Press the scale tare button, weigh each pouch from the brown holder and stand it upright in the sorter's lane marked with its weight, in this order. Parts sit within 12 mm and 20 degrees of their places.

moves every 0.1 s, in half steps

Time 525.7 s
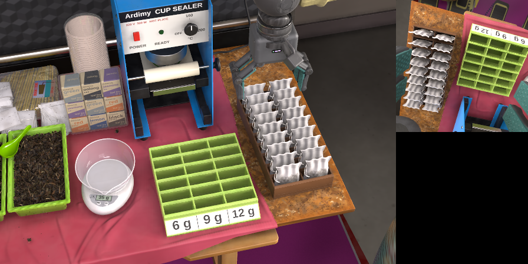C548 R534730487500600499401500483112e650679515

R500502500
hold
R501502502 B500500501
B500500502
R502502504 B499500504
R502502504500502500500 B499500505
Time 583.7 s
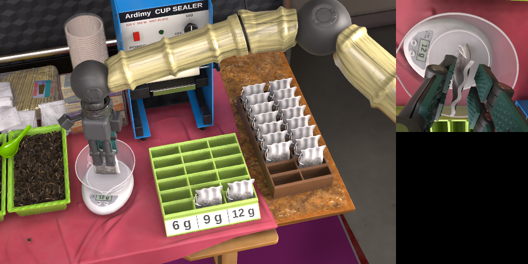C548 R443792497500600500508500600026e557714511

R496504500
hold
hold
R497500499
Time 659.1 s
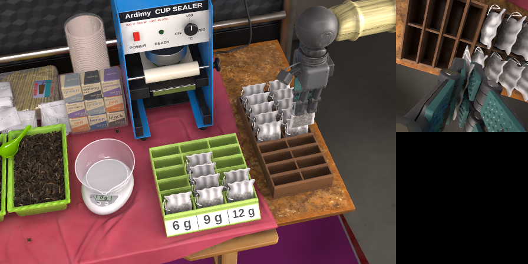C548 R558775518500600500476500597006e673723543

R428474487502506499500
R405486481500508500500e436460501
R392496481500508500500e421462500
R389502480500508500500
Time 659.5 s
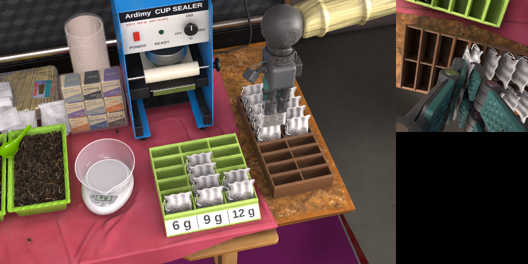C548 R539772514501600500482500598006e654711543

R389502480500508500500
R388502478498508501500
R389504480499508503500
R389504480501510502500
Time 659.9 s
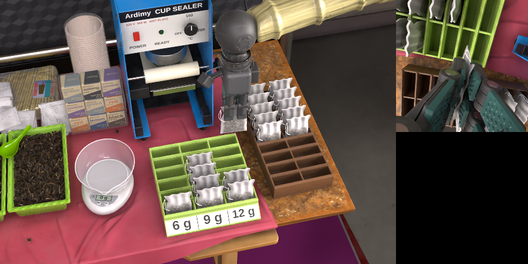C548 R516772510501600499488501599006e630702540

R389504480501510502500
R389504480501508502500
R389504480501508502500e427496479
R387502481501510502500
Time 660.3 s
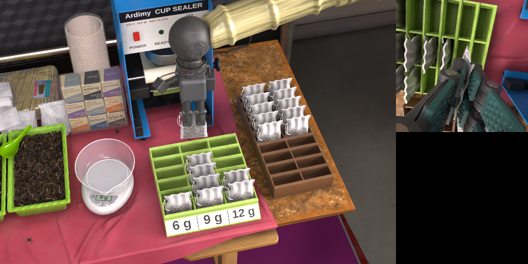C548 R492772505501600500494500600006e607698533

R387504481501510502500
R389504480501508502500
R390504482501508502500
R390504482501508502500
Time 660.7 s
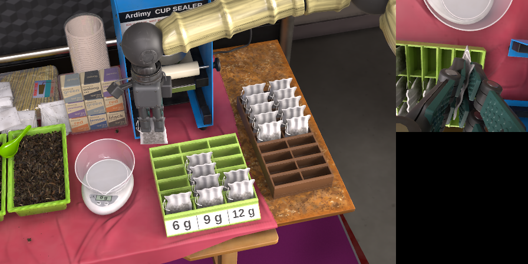C548 R469772501501600500501500600006e585698524

R392506481501510502500
R397510483501508502500
R410516487501506502500
R425526489501506502500
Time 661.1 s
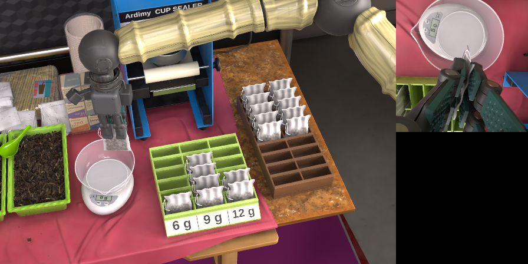C548 R449774498501600500506500600006e565702512

R447534493501506502500
R464538496
R482534500
R492524502
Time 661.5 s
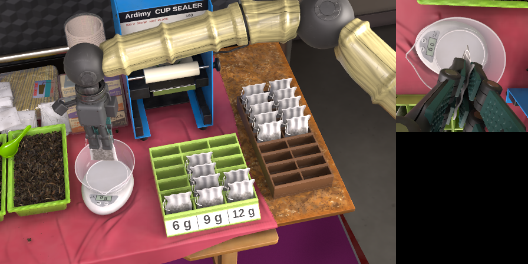C548 R442780496500600500508500600006e558707508

R499512503
hold
hold
hold
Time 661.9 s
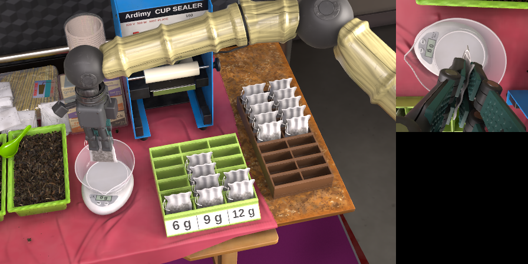C548 R442781496500600500508500600006e559707510

hold
R502502504
R504502503
hold
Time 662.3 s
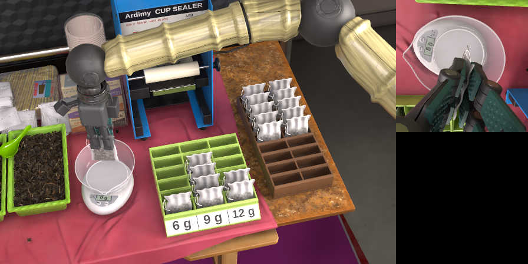C548 R443781497500600500508500600006e561707511

R500502500
hold
hold
R495522498
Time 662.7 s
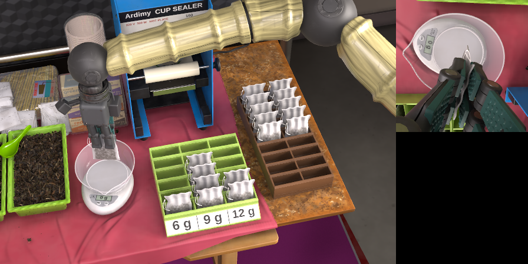C548 R444780497500600500508500600006e561707510

R495538498
R493550499
R492550497
R492542497
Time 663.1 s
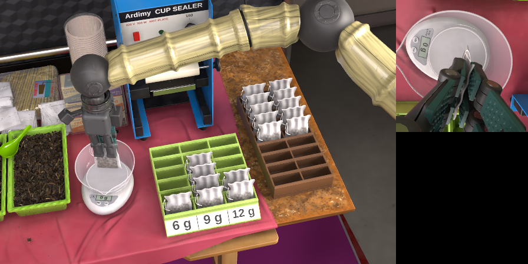C548 R444790497500600500508500600006e558711510

R495528498500498500500
R498516501
R501508502500500500520
hold
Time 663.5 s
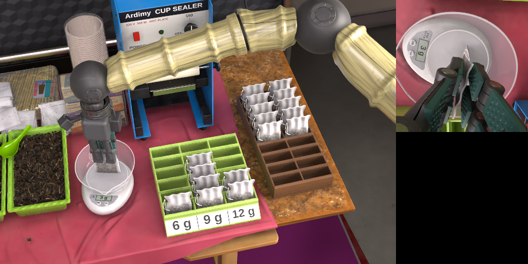C548 R443792497500600500507500600020e558712511

hold
hold
R498502501
hold
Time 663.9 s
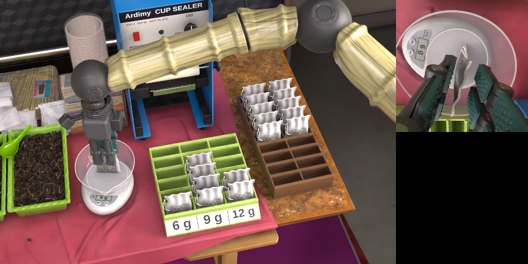C548 R444792498500600500507500600026e559712511

hold
hold
hold
hold
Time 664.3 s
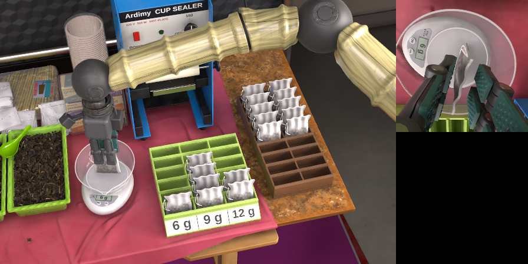C548 R444792498500600500507500600026e558712511

hold
hold
hold
hold
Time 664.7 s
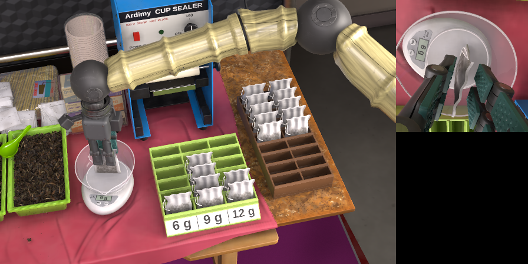C548 R443792497500600500507500600026e558712510

R497504499
R495504498
hold
hold
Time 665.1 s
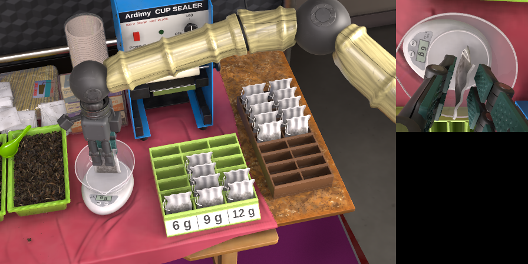C548 R443792497500600500507500600026e557713510

hold
R497504499500500500481
hold
hold
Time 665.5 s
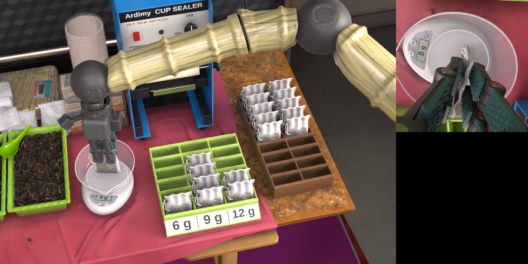C548 R443792497500600500507500600009e557713510

hold
R496504500
R496488502500500500497
R498466501
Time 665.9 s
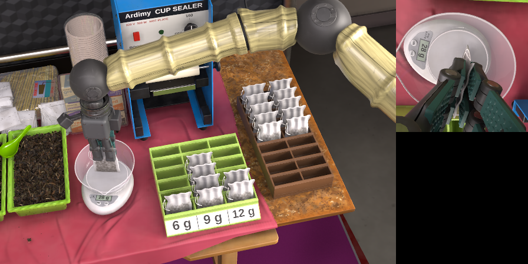C548 R443790497500600500507500600006e557712510

R506444495500498500500
R517434489500496500500
R538440483500492500500
R561458474499488498500
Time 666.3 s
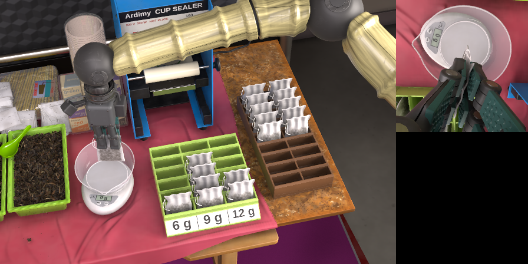C548 R449777494499600500503500600005e563705511

R580478464499484498500
R593492457499482498500
R596500456499480498500
R594504455499480498500
